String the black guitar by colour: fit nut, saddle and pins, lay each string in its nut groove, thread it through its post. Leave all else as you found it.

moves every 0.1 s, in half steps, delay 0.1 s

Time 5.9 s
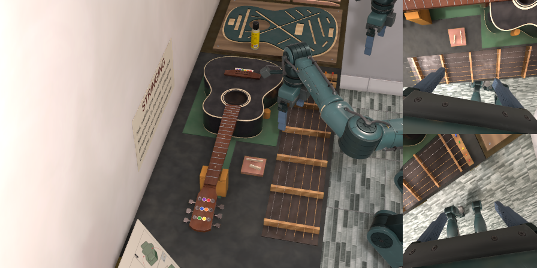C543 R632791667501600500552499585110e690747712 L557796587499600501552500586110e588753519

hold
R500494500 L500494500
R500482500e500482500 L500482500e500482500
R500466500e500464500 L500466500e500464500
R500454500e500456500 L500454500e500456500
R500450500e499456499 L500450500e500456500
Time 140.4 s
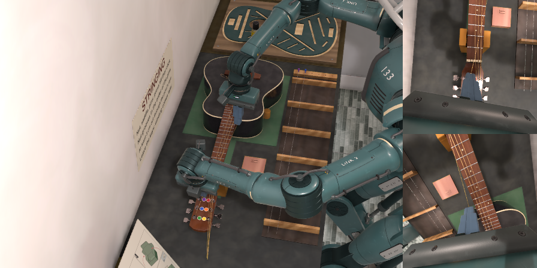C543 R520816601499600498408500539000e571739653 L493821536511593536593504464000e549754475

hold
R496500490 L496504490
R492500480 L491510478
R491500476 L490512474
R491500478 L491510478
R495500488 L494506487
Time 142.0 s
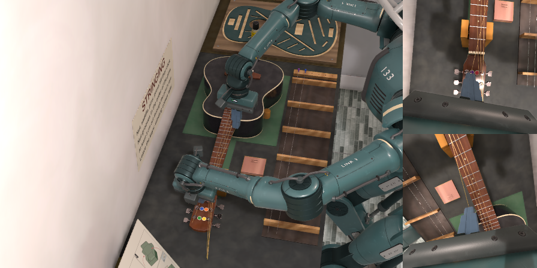C543 R519816598499600498408500538000e569739650 L491822533511593536593503464000e549754474

R509500524 L510490523
R509500524 L510488523
R509500522 L509490522
R506500516 L506492516
R501500504 L501496504
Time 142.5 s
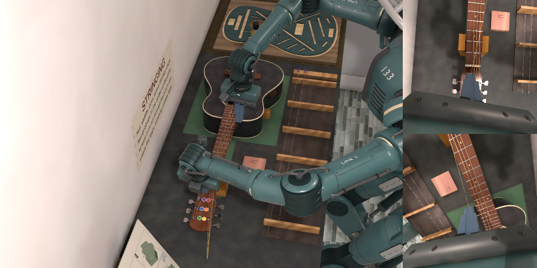C543 R522816604499600498408500539000e572738656 L494819539511593536593504464000e548753475

R496500493 L497502494
R498500491
hold
hold
L499500499
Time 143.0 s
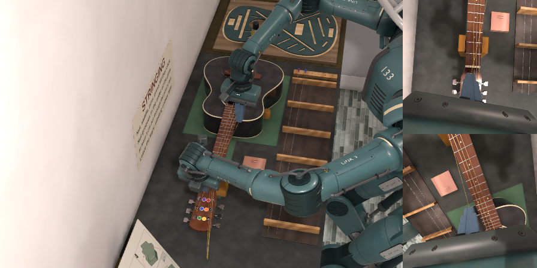C543 R522816604499600498408500539000e572739656 L494819539511593536593504464000e548753475

L499500499
hold
hold
R497500497 L499500499
R496500496 L499502496
R497500494 L497502494
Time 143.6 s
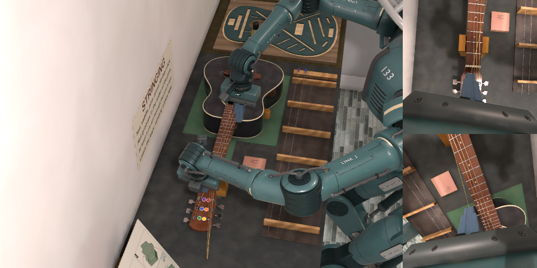C543 R521816604499600498408500539000e572739656 L494819539511593536593504464000e548753475

R497500494 L497502494
R497500494 L497502494
R497500494 L497504494
R497500494 L497504494
R497500494 L499504493
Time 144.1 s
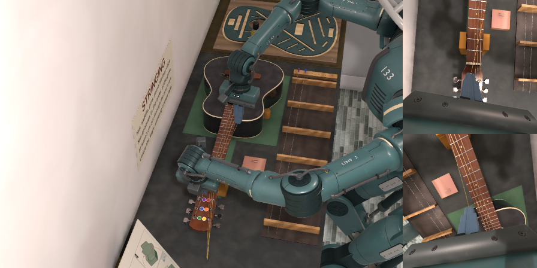C543 R521816602499600498408500539000e571739655 L493820537511593536593504464000e548753475

R498500491 L498502491
R498500491 L498502491
L497502494
hold
hold
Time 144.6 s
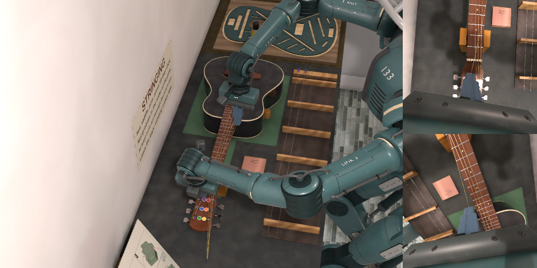C543 R520816601499600498408500539000e570739653 L493821535511593536593504464000e549754474

R500500500
R501500501 L500500503
R505500512 L505496512
R508500520 L508492520
R509500522 L509492522
R508500517 L508496517
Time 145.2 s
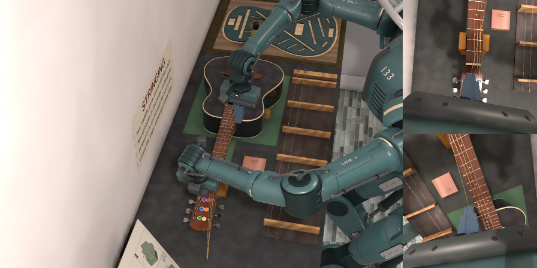C543 R521816604499600498408500539000e571739655 L494820538511593536593504464000e548753475

R501500504 L501500504
R496500496 L497502494
R496500493 L496504493
R500500497
hold
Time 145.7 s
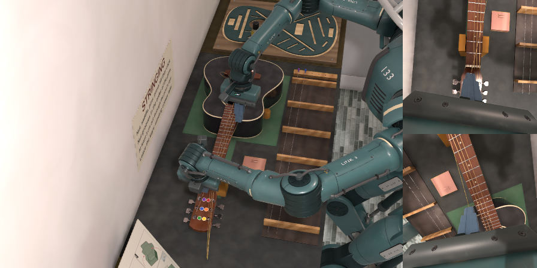C543 R521816604499600498408500539000e572739656 L494820539511593536593504464000e548754475

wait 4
R499500499
R500500497 L500502497
R499500496 L499502496
R499500496 L499502496
R499500496 L499502496
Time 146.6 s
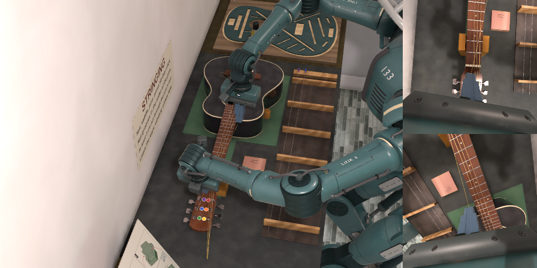C543 R521816604499600498408500539000e572739656 L494820539511593536593504464000e548754475

R497500494 L497504494
R497500494 L497502494
R497500494 L497502494
R496500493 L496504493
R498500491 L496504490e500498500
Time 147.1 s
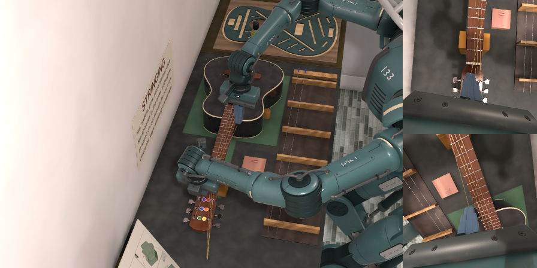C543 R521816602499600498408500539000e571739654 L493821537511592537593504464000e548754475

R497500494 Le500496500
hold
L500502500
hold
hold
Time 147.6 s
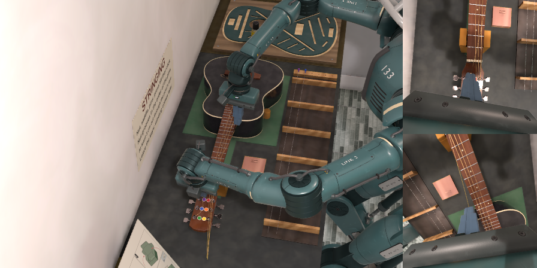C543 R520816601499600498408500539000e571739653 L493821536511593536593504464000e548754475

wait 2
R505500512 L504494510
R509500522 L508488520
R509500522 L509486522
R506500516 L506490516
R501500504 L500496503
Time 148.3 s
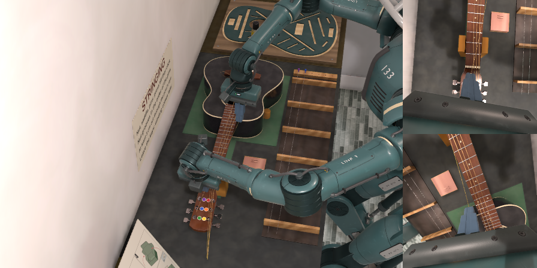C543 R522816605499600498408500538000e572738656 L494819540510593536593504464000e548753475

R497500494 L497502494
hold
hold
R500500500
hold
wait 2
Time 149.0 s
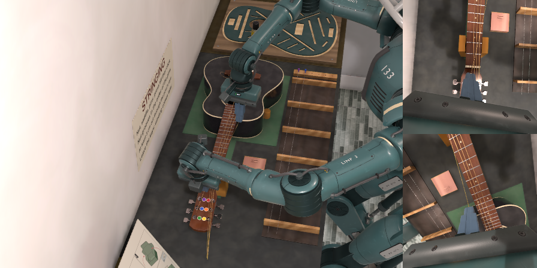C543 R522816604499600498408500539000e572738656 L494819539511593536593504464000e548753475

hold
R499500499 L500500497
R499500496 L499502496500500497500
R497500494 L497502494
R497500494 L497502494
R497500494 L497502494
R497500494 L497502494
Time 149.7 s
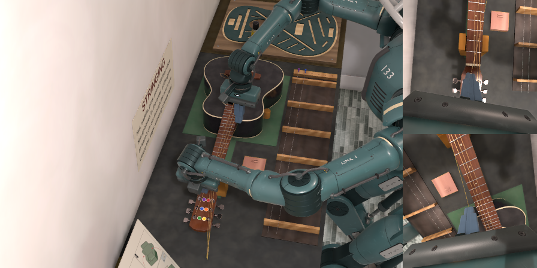C543 R521816603499600498408500539000e572739655 L494819538512592536593502464000e548754476

R497500494 L497504494
R497500494 L497504494
R497500494 L496504493
R496500493 L496502493
L499502496
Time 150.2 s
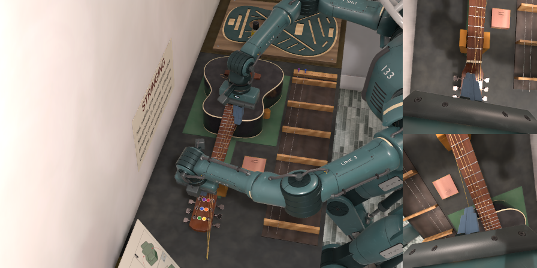C543 R520816601499600498408500539000e571739654 L493820536512592536593502464000e548754475

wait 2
L500500500
R500500497 L499500499
R496500490 L496504490
R494500481 L492508480
R491500478 L490512474e500498497
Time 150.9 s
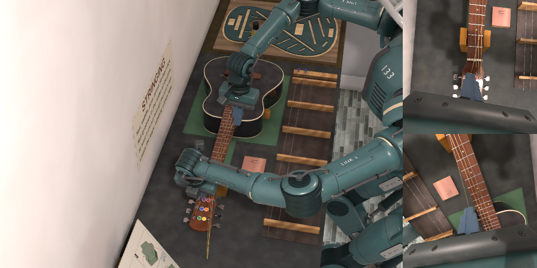C543 R520816600499600498408500539000e570739652 L492821535512592536593502464000e548754475

R491500478 L490510477
R494500487 L494506487
hold
hold
hold
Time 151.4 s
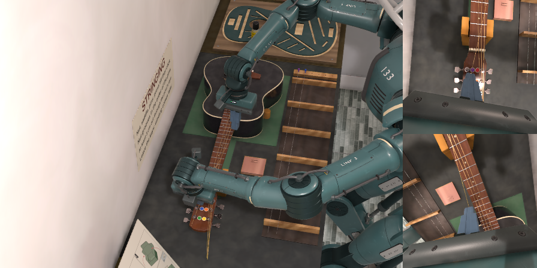C543 R518816596499600498408500539000e569740648 L491823531512592537593502464000e549755475

hold
hold
hold
R501500501 L500498500
R504500510 L504494510
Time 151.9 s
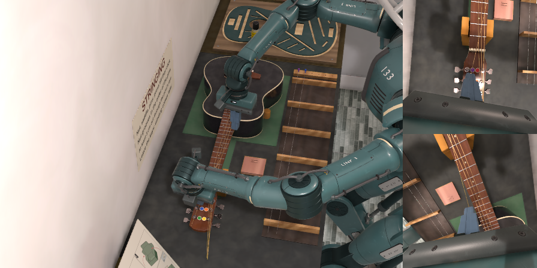C543 R518816596499600498408500539000e569740648 L491823531512592536593502464000e549755475

R508500520 L508492520
R510500526 L509490524
R510500526 L510490526
R510500523 L512490525
R510498523 L510492523
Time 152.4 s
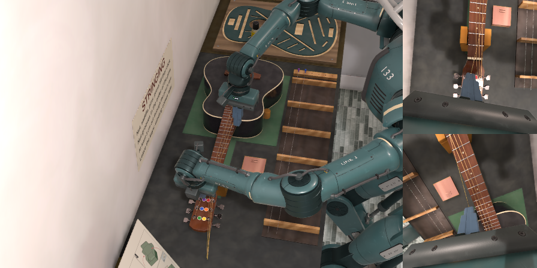C543 R520816601499600498408500539000e571740653 L492821536512592536593503464000e548754475

R509498522 L508492520
R506500516 L506492516
R501502504 L503498503
R497500494 L497502494
R498500491 L496504493
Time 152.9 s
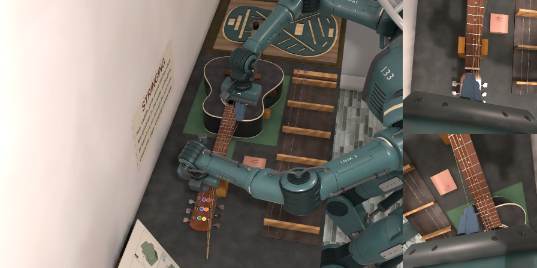C543 R522816605499600498408500539000e572739657 L494819540512592536593503464000e548753476

hold
hold
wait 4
R499500499 L500500497
L499500496501500501500
R499500496 L499502496
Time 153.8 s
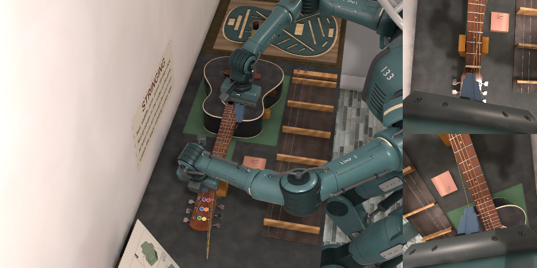C543 R522816604499600498408500539000e572739656 L494820539512592536593502464000e548753476

R497500494 L499502496
R497500494 L496502496
R497500494 L497502494
R497500494 L499504496
R497500494 L497504494
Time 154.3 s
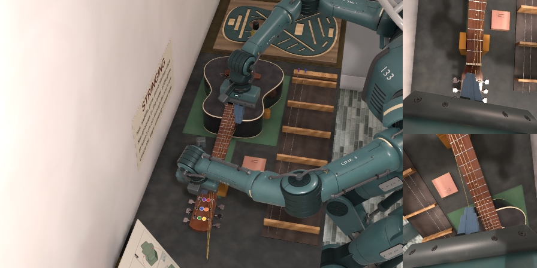C543 R521816603499600498408500539000e571739655 L493820538511592537593503464000e548754475

R496500493 L496504493
R496500493 L496502493
L497502494
hold
hold
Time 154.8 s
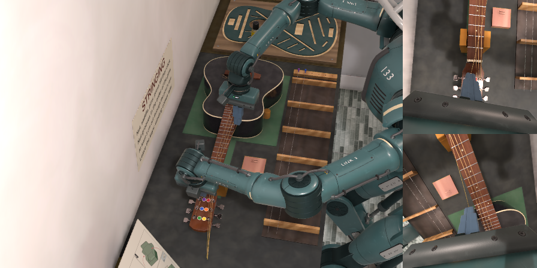C543 R520816601499600498408500539000e571740653 L493821536511592537593503464000e548754475

hold
R496500490 L496504490
R492500480 L492508480
R491500476 L490510474
R491500478 L490510477
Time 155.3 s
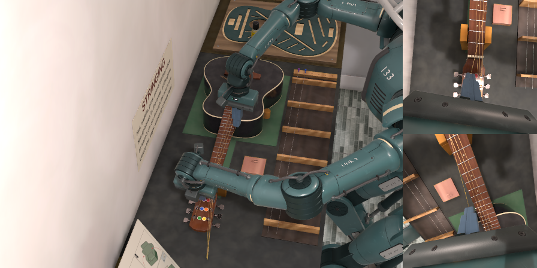C543 R519816598499600498408500539000e570740651 L492822533511592537593503464000e549755475

R494500487 L495508486
hold
hold
hold
hold
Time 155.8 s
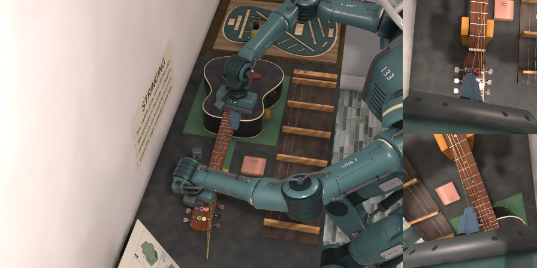C543 R518816596499600498408500539000e569740648 L491823531511592537593503464000e549756474

hold
hold
R505500512 L504494510e497490503
R509500522 L508490520
R510500526 L509488524
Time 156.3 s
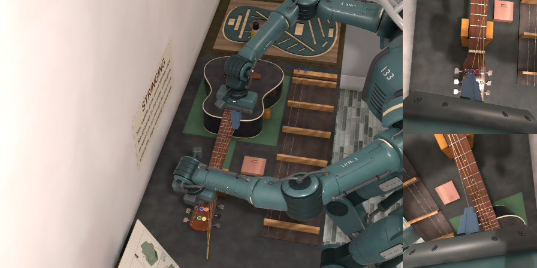C543 R519816597499600498408500539000e569740649 L491822532511592537593503464000e549755474

R510500523 L510490523
R510500523 L509488524
R510500523 L510488526
R509500522 L509492522
R506500516 L508498517
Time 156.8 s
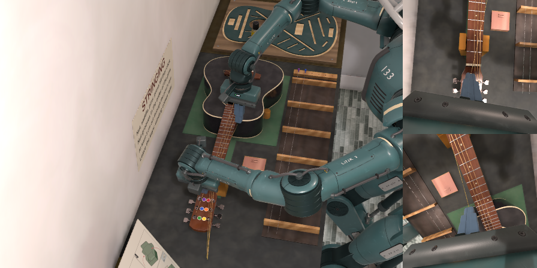C543 R521816603499600498408500539000e572739656 L494820538511592537593503464000e548753475

R501500504 L503502506
R497500494 L497504494
hold
L499502496
R500500500
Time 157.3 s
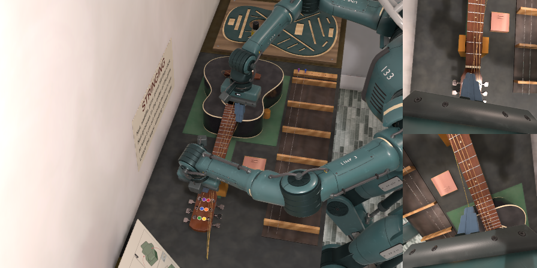C543 R522816604499600498408500539000e572739657 L494820539511592537593503464000e548754476

hold
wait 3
R500500497 L499500499
R499500496500502500500 L497502497
R497500494 L499502496
R497500494 L499502496
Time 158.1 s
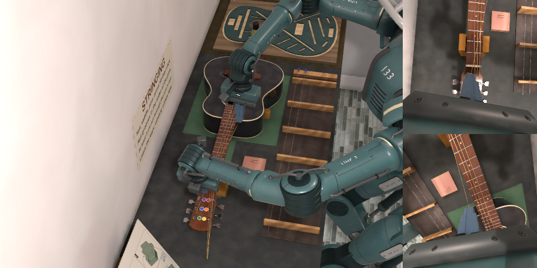C543 R521816604499600498408500539000e572739656 L494820539511592537593503464000e548754475

R499500496 L497502494
R499500496 L497502494
R497500494 L497502494
R496500493 L497502494
R498500491 L498504491
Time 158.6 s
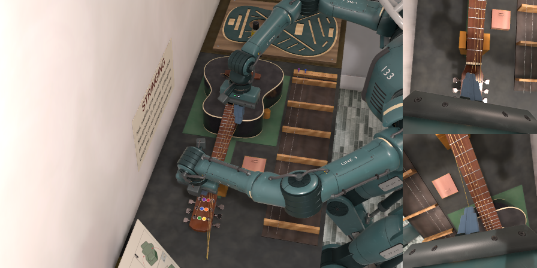C543 R521816602499600498408500539000e571739655 L493821537511592537593503464000e548754475

R498500491 L496504490
R497500494
hold
hold
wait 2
R496500490 L496506490
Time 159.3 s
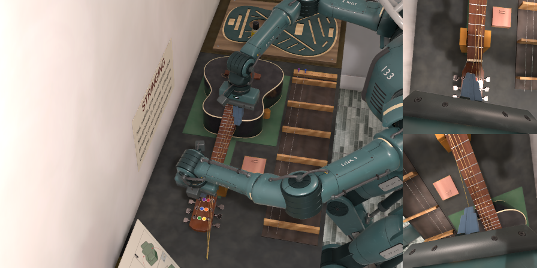C543 R520816601499600498408500539000e571740653 L493821536511592537593503464000e548754475

R491500481 L492510480
R490500477 L490512474
R491500478 L490510477
L495506486
R499500496
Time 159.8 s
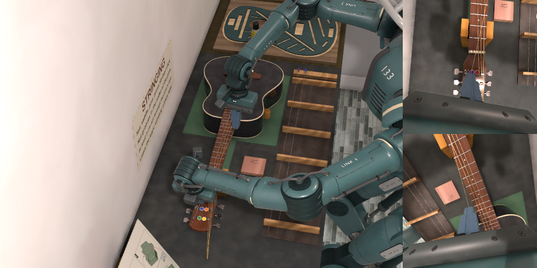C543 R518816596499600498408500539000e569740649 L491824531511592537593503464000e549756475

hold
hold
hold
hold
hold
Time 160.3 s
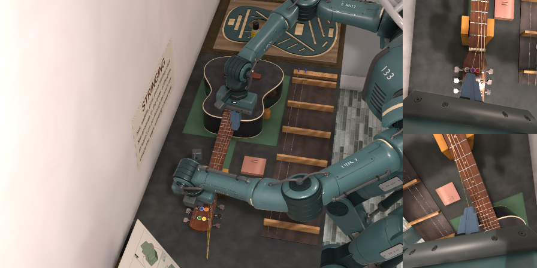C543 R518816596499600498408500539000e569740648 L491824531511592537593503464000e549756474

R500500503 L499498501
R504500510 L504494510e497488503
R508500520 L508490520
R510500526 L510488523
R510500526 L512488525
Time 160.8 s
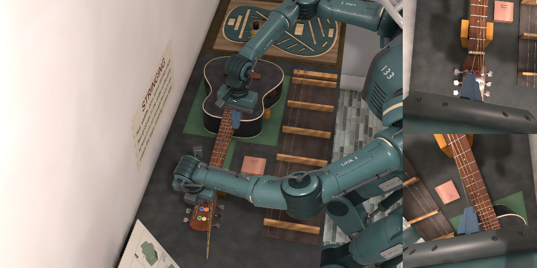C543 R519816598499600498408500539000e569740650 L491823533511592537593503464000e549754475

R510500523 L509486524
R510500523 L509486524
R509500519 L508486520
R508500515 L506488513
R501500504 L503496503
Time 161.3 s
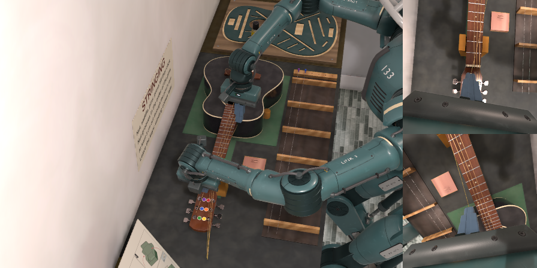C543 R521816604499600498408500539000e572739656 L494819539511592537593503464000e548753475

R496500496 L497502494
R496500493 L496504493
hold
hold
hold
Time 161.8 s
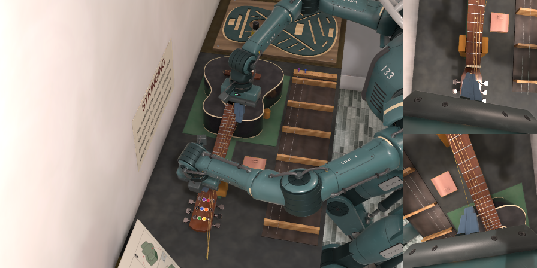C543 R521816604499600498408500539000e572739656 L494819539511592537593503464000e548753475

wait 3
R500500497
L500502497497500500500
R497500497 L499502496
R496500496 L497502494
R497500494 L497502494
R499500493 L497504494
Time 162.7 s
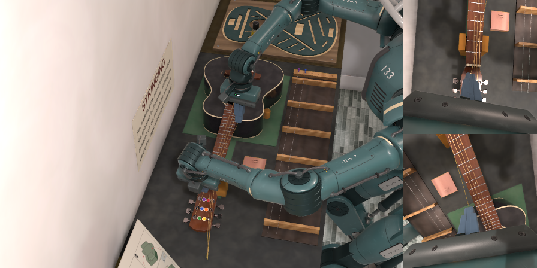C543 R521816603499600498408500539000e572739655 L494819538511593536593503464000e548753475

R497500494 L497502494
R497500494 L497502494
R496500493 L498504491
R498500491 L498506491
L497502494
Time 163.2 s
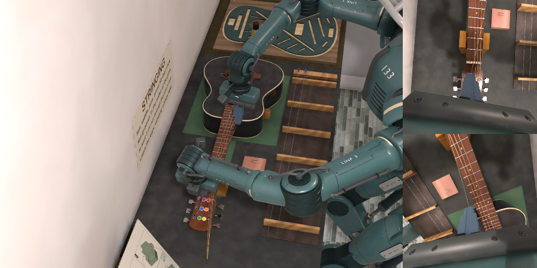C543 R520816602499600498408500539000e571739654 L493820537511593536593503464000e548753475

R499500499
hold
hold
hold
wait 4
R505500512 L504498510
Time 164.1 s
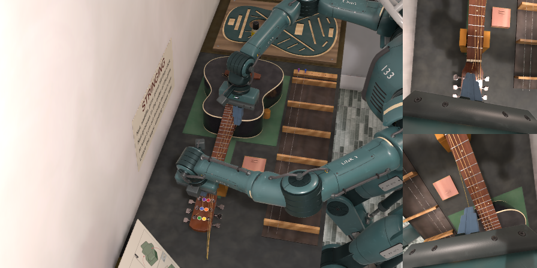C543 R520816601499600498408500539000e570740653 L493820536511593536593503464000e548753475

R509500522 L509496522
R510500523 L507494523
R506500516 L506494516
R501500504 L501498504
R497500494 L497504494
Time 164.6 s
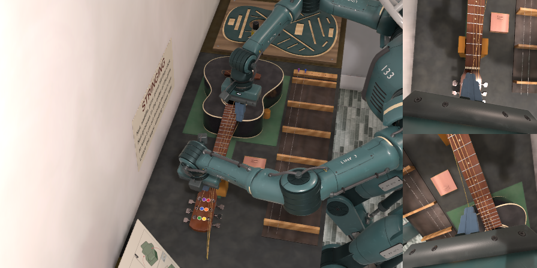C543 R522816605499600498408500539000e572739657 L494819540511593536593503464000e548753476

hold
hold
R500500500
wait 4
R500500497 L500500497
R499500496 L499500496501502501500
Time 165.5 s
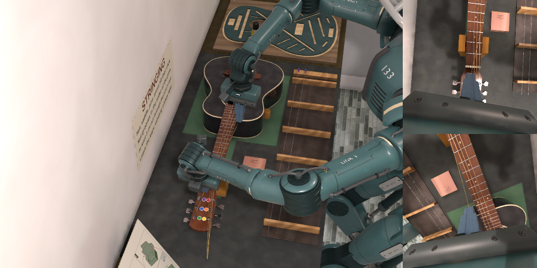C543 R521816604499600498408500539000e572739656 L494820539511593536593503464000e548753476

R499500496 L497502494
R499500496 L499502496501500499500
R497500494 L499502496
R497500494 L497502494
R497500494 L497504494
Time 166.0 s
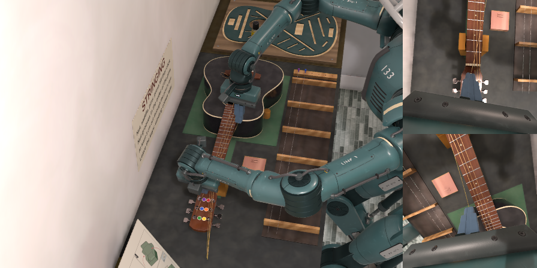C543 R521816603499600498408500539000e571739655 L494820538511592537593503463000e548754475

R497500494 L497504494
R496500493 L496504493
R496500493 L496502493
R497500494 L497502494
hold
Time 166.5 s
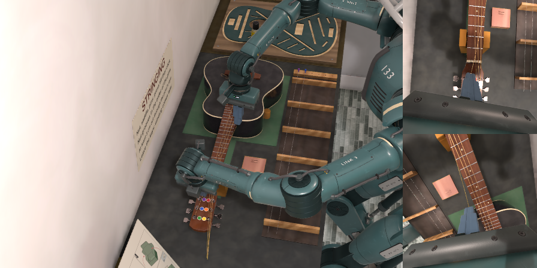C543 R520816601499600498408500539000e571740654 L493821536511592537593503463000e548754475

hold
hold
R498500491 L496504490
R494500481 L492508480e500496497
R491500476e493496477 L490512474
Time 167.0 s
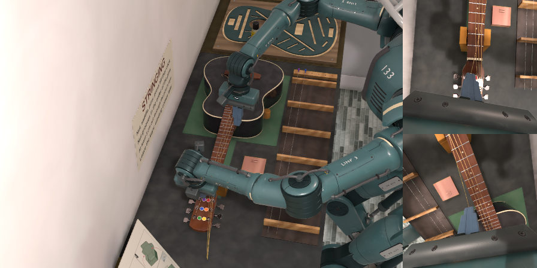C543 R520816600499600498408500539000e570740653 L492822534512592537593503463000e549755475

R490500480 L490510477
R494498487 L495506486
hold
hold
hold
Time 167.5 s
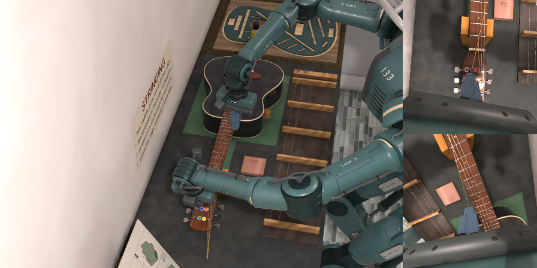C543 R518816596499600498408500539000e569739648 L491823531512592537593503463000e549755474

hold
hold
hold
L500498500499500501510
L499498499499500501508
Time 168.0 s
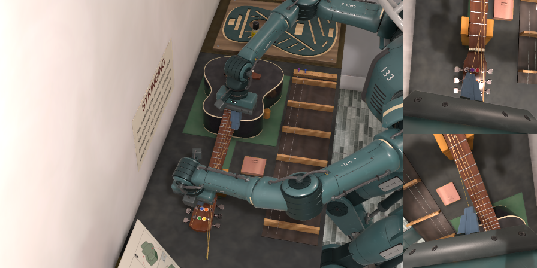C543 R518816596499600498408500539000e569740648 L491823531511592537593503463000e549755474

L499498499500500500500
L497500497
L496502493
R499500499499498501500 L496500487
R492502491 L498492489
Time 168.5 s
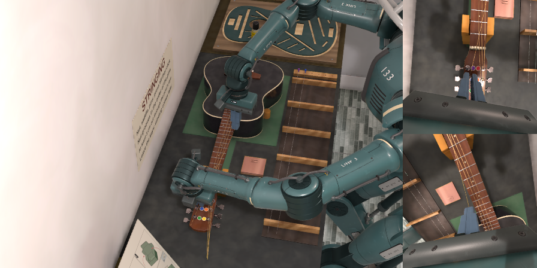C543 R518816596499600498408500539000e569740648 L490823529511592536593503463006e549755474

R485504484496496501500 L497482494499498501534
R479506473496494501500 L503476506490496504500
R473506468494494503500 L510476517480494505500
R469508463487492506500 L516478526474490504500
R468510464478488509500 L517478531470488506500
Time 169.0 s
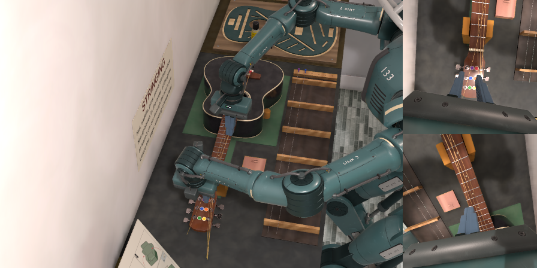C543 R513817589498600493406500535000e567742643 L491818531507596527594502467031e549751474

R469512466476486509500 L517476533469490507500e484462530
R471512465477488507500 L517476533470490506500e484464536
R475510469481490506500 L514482525476490503500e487472533
R483508478486492505500 L510488517483494502500
R489502488 L504492507491498502500
